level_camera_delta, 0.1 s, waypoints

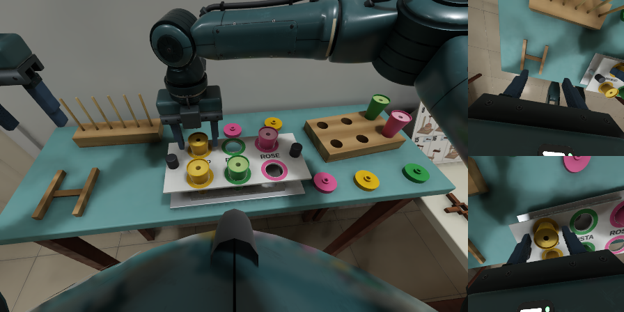R -78 326 315, 0 100 0, 99 0 12, 62. L -328 221 263, -1 100 0, 99 1 12, 68. Base. Head 0 50. Camera 418, 0 77 64, 100 0 0

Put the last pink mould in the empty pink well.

R500490500 L500500500500499500500 B500501500 E501499
